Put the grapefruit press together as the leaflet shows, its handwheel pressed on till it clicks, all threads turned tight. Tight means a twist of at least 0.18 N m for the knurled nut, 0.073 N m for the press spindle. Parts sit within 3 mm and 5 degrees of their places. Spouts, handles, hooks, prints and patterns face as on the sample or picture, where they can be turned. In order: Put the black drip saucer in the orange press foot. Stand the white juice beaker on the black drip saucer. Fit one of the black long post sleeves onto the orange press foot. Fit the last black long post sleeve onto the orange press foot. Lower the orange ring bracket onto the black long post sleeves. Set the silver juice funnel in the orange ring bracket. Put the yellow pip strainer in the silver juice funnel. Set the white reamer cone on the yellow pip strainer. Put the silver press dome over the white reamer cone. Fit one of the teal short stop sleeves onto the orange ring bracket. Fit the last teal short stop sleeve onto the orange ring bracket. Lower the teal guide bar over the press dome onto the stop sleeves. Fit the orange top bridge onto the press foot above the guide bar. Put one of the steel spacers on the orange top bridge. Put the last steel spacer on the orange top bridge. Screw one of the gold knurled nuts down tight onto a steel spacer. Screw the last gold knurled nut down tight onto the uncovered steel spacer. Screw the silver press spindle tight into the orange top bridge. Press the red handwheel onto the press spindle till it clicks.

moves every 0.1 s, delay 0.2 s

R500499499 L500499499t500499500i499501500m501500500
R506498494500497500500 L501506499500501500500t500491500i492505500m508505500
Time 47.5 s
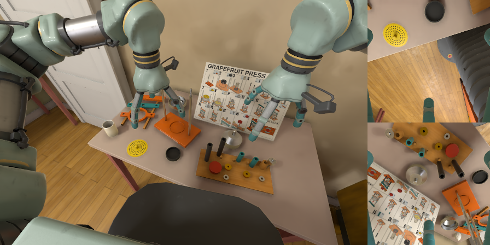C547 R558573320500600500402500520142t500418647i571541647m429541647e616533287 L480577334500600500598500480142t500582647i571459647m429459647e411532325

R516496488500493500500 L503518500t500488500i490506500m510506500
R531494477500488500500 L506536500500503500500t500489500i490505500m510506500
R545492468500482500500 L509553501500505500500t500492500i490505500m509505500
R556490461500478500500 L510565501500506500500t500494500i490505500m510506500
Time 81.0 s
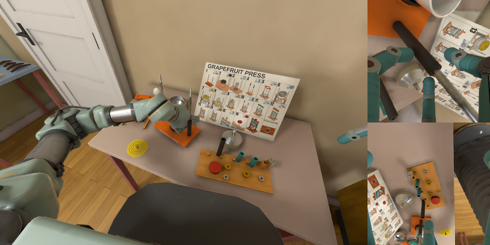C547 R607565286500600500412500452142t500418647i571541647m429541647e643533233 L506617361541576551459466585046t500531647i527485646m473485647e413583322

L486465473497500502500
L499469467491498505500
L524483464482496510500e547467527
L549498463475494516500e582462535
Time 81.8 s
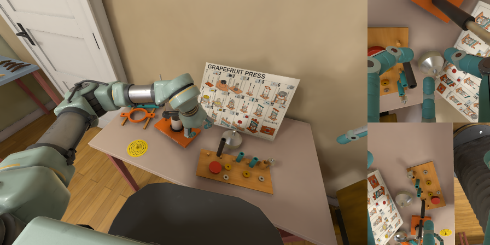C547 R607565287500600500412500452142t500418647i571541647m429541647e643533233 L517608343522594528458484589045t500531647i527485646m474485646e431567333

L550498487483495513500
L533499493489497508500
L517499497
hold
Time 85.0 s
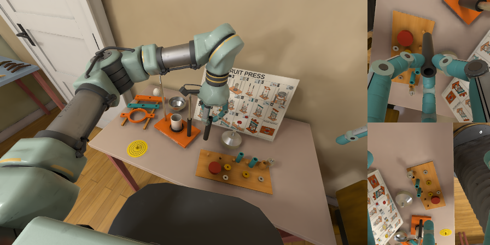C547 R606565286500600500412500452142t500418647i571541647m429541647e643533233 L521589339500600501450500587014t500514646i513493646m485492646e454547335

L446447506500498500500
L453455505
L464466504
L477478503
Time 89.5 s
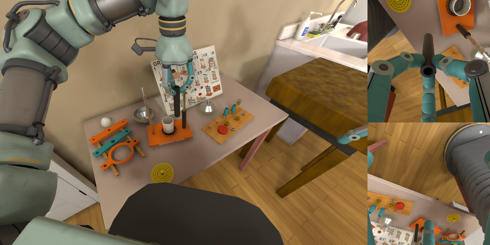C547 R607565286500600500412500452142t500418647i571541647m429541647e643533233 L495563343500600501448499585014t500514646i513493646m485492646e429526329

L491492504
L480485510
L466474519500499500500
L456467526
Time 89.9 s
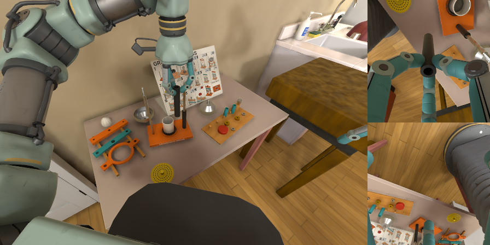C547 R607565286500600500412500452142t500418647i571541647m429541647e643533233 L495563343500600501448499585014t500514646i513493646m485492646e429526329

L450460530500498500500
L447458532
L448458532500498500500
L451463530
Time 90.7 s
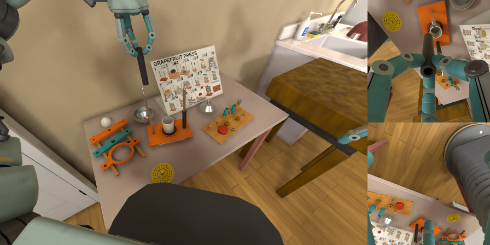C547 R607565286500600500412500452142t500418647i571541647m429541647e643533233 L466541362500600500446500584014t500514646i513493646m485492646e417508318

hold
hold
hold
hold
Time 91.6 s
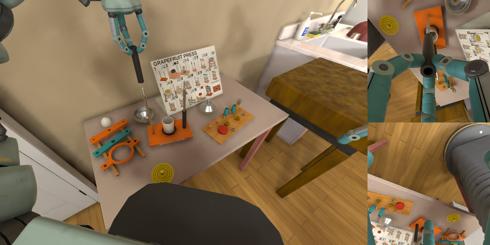C547 R607565286500600500412500452142t500418647i571541647m429541647e643533233 L463543364500600501445500583014t500514646i513493646m485492646e415509317

L499519498
L499521498
L499520499
L499519499
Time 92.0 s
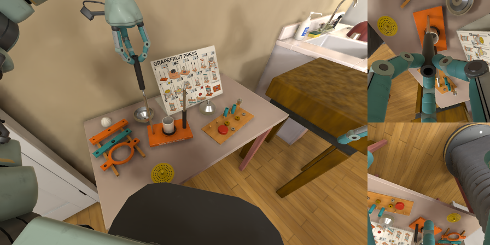C547 R607565286500600500412500452142t500418647i571541647m429541647e643533233 L462550364501600500445500583014t500514646i513493646m485492646e413514319

L499514499
L499511499
L499506499
hold
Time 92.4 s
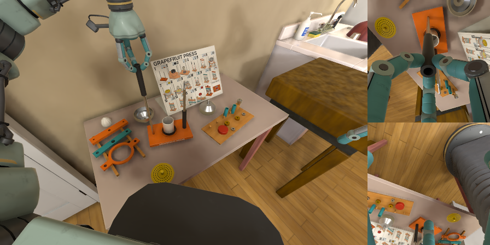C547 R607565286500600500412500452142t500418647i571541647m429541647e643533233 L462556364501600500445500584014t500514646i513493646m485492646e410519320

hold
hold
L499512498
L499525498501501499500
L499538498504501498500e486535505
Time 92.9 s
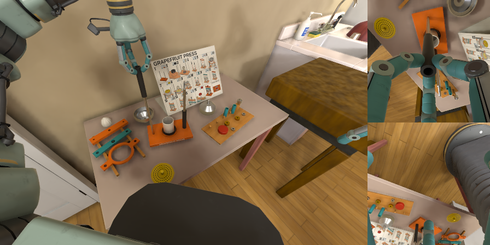C547 R607565286500600500412500452142t500418647i571541647m429541647e643533233 L462558364501600500445500583014t500514646i513493646m485492646e410520320

L498541498508500495500
L498541497513500493500
L497539496518500490500
L497538495521500489500
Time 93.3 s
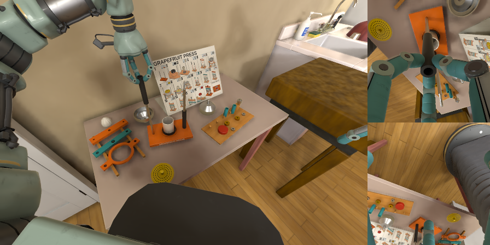C547 R607565286500600500412500452142t500418647i571541647m429541647e643533233 L462569364503600504446498584014t500514646i513493646m485492646e406529321

L497538495522500488500t499491496i490505495
L497538495522500489500
L498538496522500489500t499491495i492505496m515507491
L498538496522500489500t499490495
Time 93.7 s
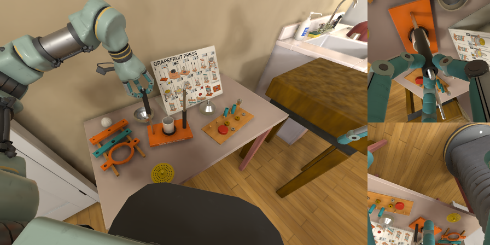C547 R607565286500600500412500452142t500418647i571541647m429541647e644533233 L462582363514596526445486582014t500514646i512493645m484492646e394545317

L498539496521500489500
L498541496517500490500t499491496i489506495m517506491
L498544496513500492500
L499546497
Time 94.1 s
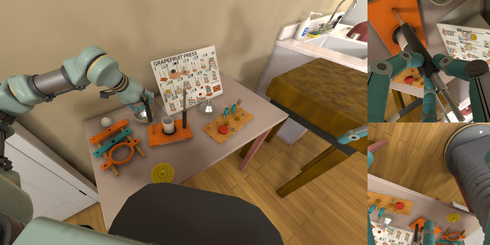C547 R607565287500600500412500452142t500418647i571541647m429541647e644533233 L462595363525584548442473577017t500514646i515492646m483492646e383559308

L500546498
L500537499
L500526499
L499513499
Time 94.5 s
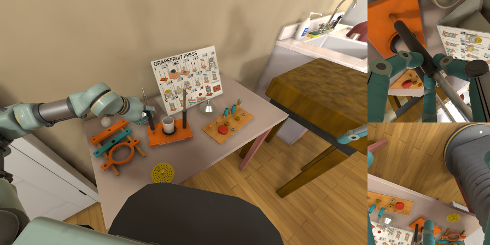C547 R607565287500600500412500452142t500418647i571541647m429541647e644533233 L462610363530577557440469574018t500515646i515492646m482492647e379569302

hold
hold
Lt499490495i488506495m519506489
Lt499490495
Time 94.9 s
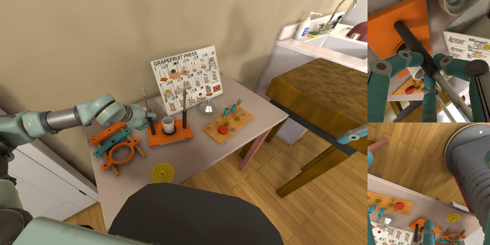C547 R607565287500600500412500452142t500418647i571541647m429541647e644533233 L462617362530577557440469574018t500515647i515492646m482492647e379572301

Lt499490495
L500500499501500500500t499495498i494503498m510503496
Lt500501500i499500500m500501500
L500499499t500502500i501499500m499500500
Lt500503500i503498500m498499500
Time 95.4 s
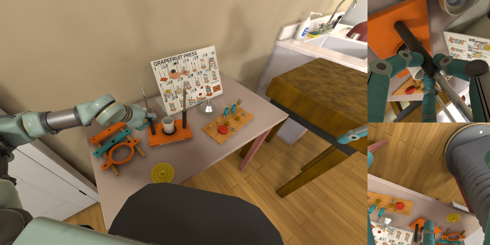C547 R607565287500600500412500452142t500418647i571541647m429541647e644533233 L462617362530577557440469574018t500515647i515492646m482491647e379572301

Lt500503500i504498500m497498500
Lt500509500i507496501m494496500
Lt500516500i514492501m488492500
Lt500522500i520488501m483489500
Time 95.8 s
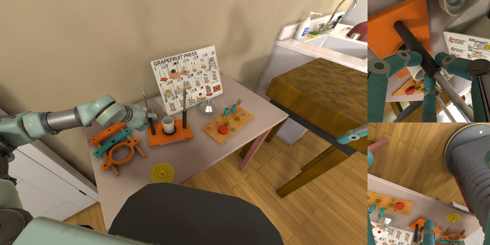C547 R607565287500600500412500452142t500418647i571541647m429541647e644533233 L462617362530576557440468574024t500519647i517490646m480490647e379572301

Lt500525500i523486500m479487499
Lt500526499i524486499m477486499
Lt500526499i524486499m476486499
Lt500524500i524486500m477486500
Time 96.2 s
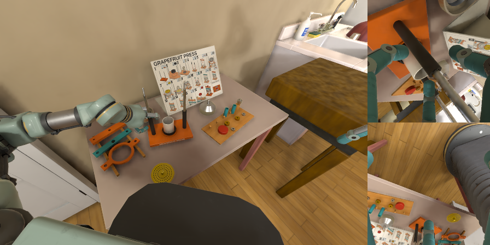C547 R607565287500600500412500452142t500418647i571541647m429541647e644533233 L462617362530576557440468574068t500542647i536479647m463479647e379572301

Lt500515500i515491499m486491499
Lt500510499i507496499
Lt500505500
Lt500502500m499500500
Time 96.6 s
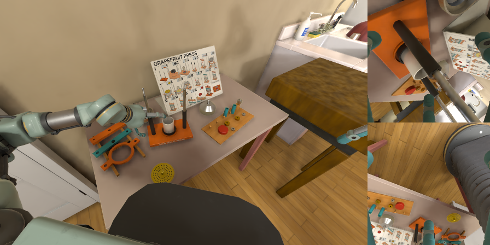C547 R607565287500600500412500452142t500418647i571541647m429541647e644533233 L462617362530576557440468574128t500571647i563464647m437464647e379572301

hold
hold
L498494496
L494487490
L489477482500501500500
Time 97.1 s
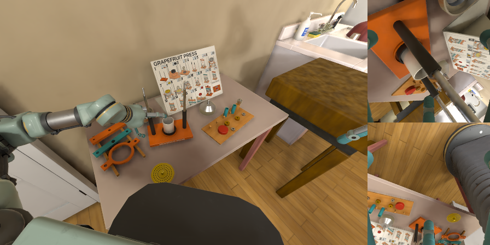C547 R607565287500600500412500452142t500418647i571541647m429541647e644533233 L462617362530576557440468574137t500577647i566462646m434462646e379572301

L485469474499502502500
L478476469496506507500
L472493469492512514500
L466515472487518520500
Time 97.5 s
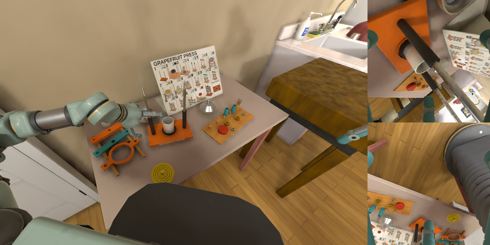C547 R607565287500600500412500452142t500418647i571541647m429541647e644533233 L459612358530577557441468574137t500577647i566462646m434462647e376569297

L465529476483522523500
L465536478481524524500
L466539479480526522500
L467539480480526520500e504498507
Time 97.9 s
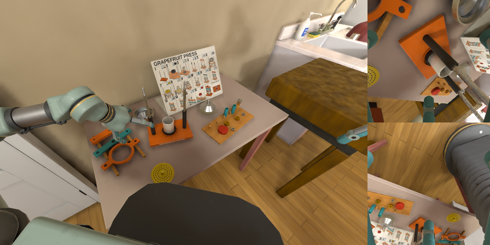C547 R607565287500600500412500452142t500418647i571541647m429541647e644533233 L449613348523588542461468586137t500577647i566462646m434462647e372563293

L468538481479526518500
L472532483482523514500
L477525486485519511500
L485516491490512506500
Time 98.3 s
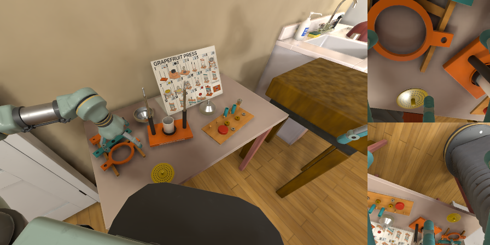C547 R607565287500600500412500452142t500418647i571541647m429541647e644533233 L438626341510598519491482598137t500577647i566462646m434462647e373562294

L492508495
L497502498498502501500
hold
hold
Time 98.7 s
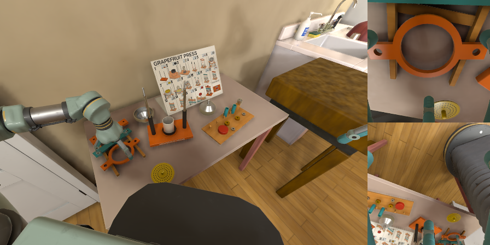C547 R607565287500600500412500452142t500418647i571541647m429541647e644533233 L431634337501600500513500599137t500577647i566462646m434462647e374563296

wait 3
L501499499
hold
L501499499
hold
hold
L500506500500500501500t500494500i495503500m505502500
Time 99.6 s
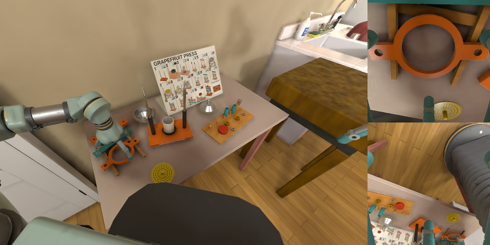C547 R607565287500600500412500452142t500418647i571541647m429541647e644533233 L431634337500600500513500599137t500577647i566462646m434462647e374563296

L499513500
L499520500i495503500m504502500
L498521500t500498500i495503500m504503500
L499516499501500500500i495503500m504503500
L499509499t500498500i495503500m504503500
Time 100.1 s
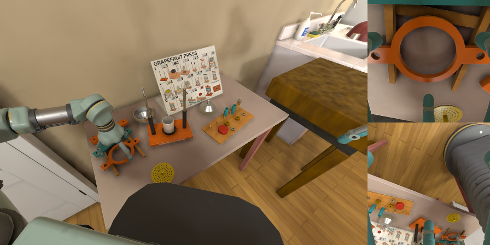C547 R607565287500600500412500452142t500418647i571541647m429541647e644533233 L431638337499600500513500599125t500571647i561465646m439464647e375564297

L500503499t500497500i495503500m504502500
Lt500496500i495503500m504502500
L500500499t500496500i495503500m504502500
Lt500496500i495503500m504502500
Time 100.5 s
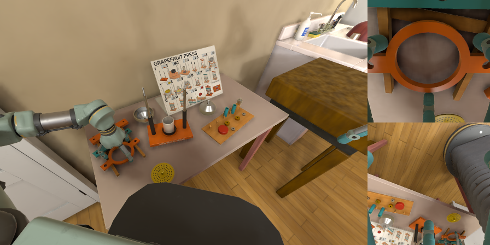C547 R607565287500600500412500452142t500418647i571541647m429541647e644533233 L430643337499600500513500599115t500568647i555468646m443467647e375566297

Lt500496500i499500500m505503500
Lt500498500m500500501
Lt500492501i488507501m511507501
Lt500483500i475514498m524514499
Lt500476499i467519494m533519495
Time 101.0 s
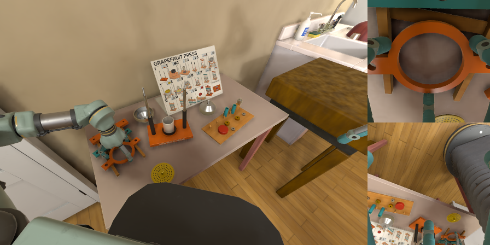C547 R607565287500600500412500452142t500418647i571541647m429541647e644533233 L430643337499600500513500599108t500563647i552470646m446469647e375566297

Lt500476499
L500493499
L501481499
L508465497
L520451494
L532443493500502500500
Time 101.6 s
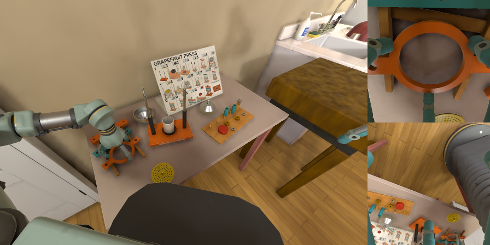C547 R607565287500600500412500452142t500418647i571541647m429541647e644533233 L430641337499600500513500599103t500562647i549472646m448470647e375566297

L542441495500505500500
L548441501500510500500
L551442507500513500500
L551443511499516500500
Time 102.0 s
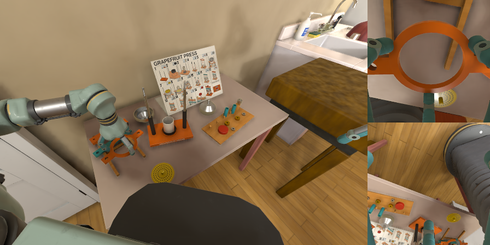C547 R607565287500600500412500452142t500418647i571541647m429541647e644533233 L439624335499600501515499599103t500562647i549472646m448470647e378561301

L551443513499517500500
L551443513500517500500
L551443512500517500500
L550443514500517500500
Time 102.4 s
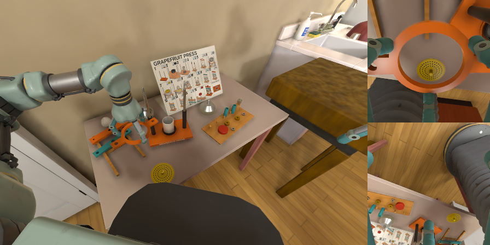C547 R607565287500600500412500452142t500418647i571541647m429541647e644533233 L454608338499600500529500596103t500562647i549472646m448470647e390552315

L548443516500517500500
L542444525500517500500
L533447537500517500500
L520453549500516500500
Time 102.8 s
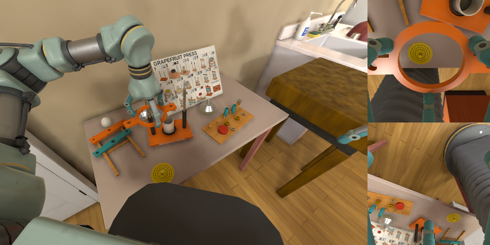C547 R607565286500600500412500452142t500418647i571541647m429541647e643533233 L471589343499600500548500588103t500562647i549472646m448470647e407539324

L509459556501515500500
L501472551501512500500
L497488539501509500500
L496501523
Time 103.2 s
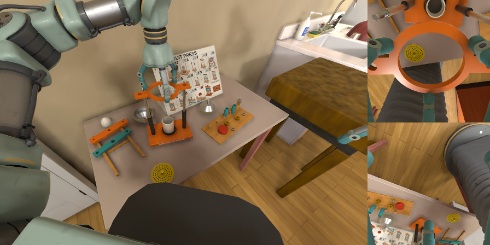C547 R607565286500600500412500452142t500418647i571541647m429541647e643533233 L482570358499600500565501576103t500563647i549472646m448470647e421525327

L497504511
hold
hold
hold
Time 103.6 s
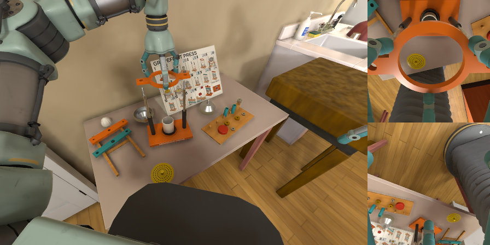C547 R607565286500600500412500452142t500418647i571541647m429541647e643533233 L482568369498600500571501570103t500563647i549472646m448470647e427523327

hold
hold
L498499499
hold
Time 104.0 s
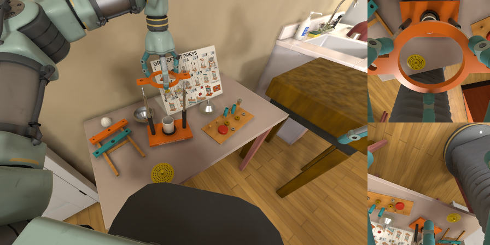C547 R607565286500600500412500452142t500418647i571541647m429541647e643533233 L482568369498600501571501570103t500563647i549472646m448470647e427523328

L498499498
L498499498
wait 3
L498506499501501499500
L497512499501501498500
L496517499
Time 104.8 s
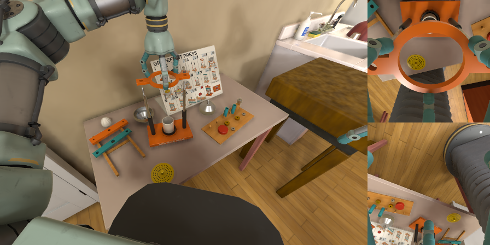C547 R607565286500600500412500452142t500418647i571541647m429541647e643533233 L482568369498600501571501570103t500563647i549472646m448470647e426523328

L496517499
L498518499
L499519499
L500519499
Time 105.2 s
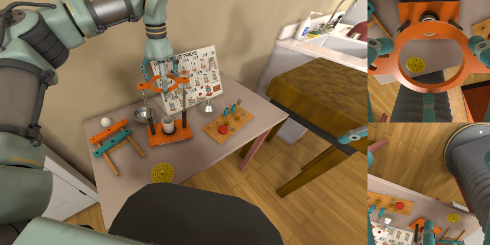C547 R607565286500600500412500452142t500418647i571541647m429541647e643533233 L481573369500600501572499570103t500563647i549472646m448470647e424527328

L499516499
L499512498
L498509499
hold
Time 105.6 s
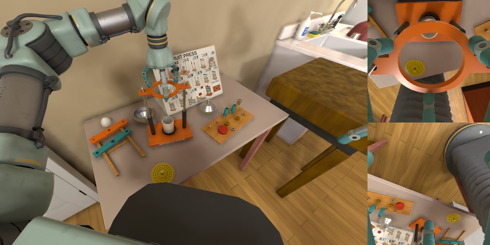C547 R607565286500600500412500452142t500418647i571541647m429541647e643533233 L481579369500600501572499570103t500563647i549472646m448470647e423531329

hold
L499500499
hold
Lm531518496
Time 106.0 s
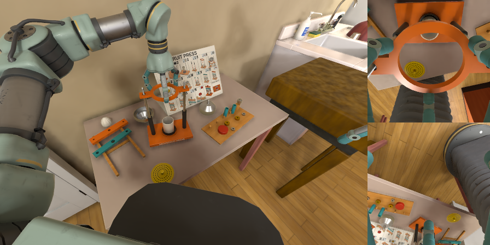C547 R607565286500600500412500452142t500418647i571541647m429541647e643533233 L481583369500600501572499570103t500563647i549472646m448470647e422533329

hold
L499504499
L499514499
L499526499
L499536499
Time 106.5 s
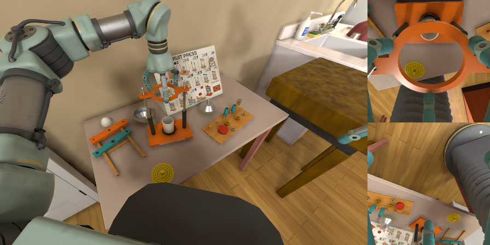C547 R607565286500600500412500452142t500418647i571541647m429541647e643533233 L481583369500600501572499570103t500563647i549472646m448470647e422533329

L499543499
L499545499
L499543499
L498538499
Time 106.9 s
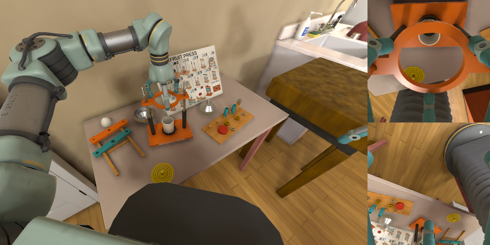C547 R607565286500600500412500452142t500418647i571541647m429541647e643533233 L481594369500600501572499570103t500563647i549472646m448470647e422540330

L499531499
L499522499
L499513499
hold
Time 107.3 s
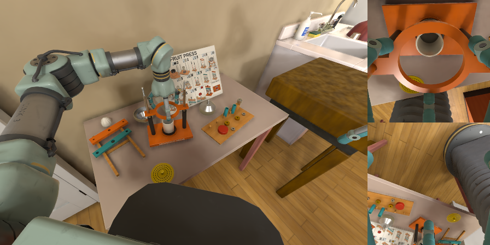C547 R607565286500600500412500452142t500418647i571541647m429541647e643533233 L481607369500600501572499570103t500563647i549472646m448470647e421548331

hold
hold
Lt500481500i477513497m523514498
L499499500t500494500i492504500m508505500
Lt500501500i501500500m499500500
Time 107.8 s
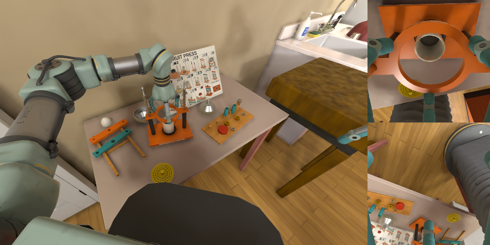C547 R607565286500600500412500452142t500418647i571541647m429541647e643533233 L481611369500600501572499570103t500563647i549472646m448471647e421550331

Lt500502500i502499500m499499500
L499499499t500503500i503499500m498499500
Lt500504500i503498500m497498500
Lt500510500i512493500m490493500
Li512492500m490494500
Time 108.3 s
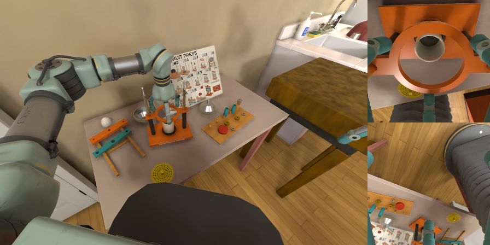C547 R607565286500600500412500452142t500418647i571541647m429541647e643533233 L481612369500600501572499570110t500566647i552471646m445469647e421550331

Lm494496500
Lt500501500
hold
Lt500499500
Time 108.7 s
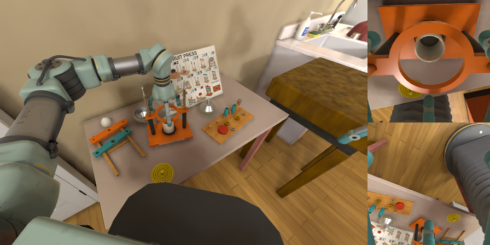C547 R607565286500600500412500452142t500418647i571541647m429541647e643533233 L481612369500600501572499570133t500575647i564463647m435463647e421550331

L499497499
L498487500
L496476503
L486472516
L473477532
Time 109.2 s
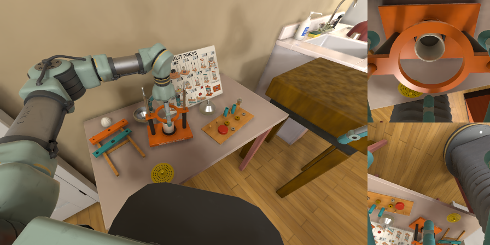C547 R607565286500600500412500452142t500418647i571541647m429541647e643533233 L481611369500600501572499570133t500574647i564463647m435463647e421550331

L461485546
L454492553
L448497552
L446503547
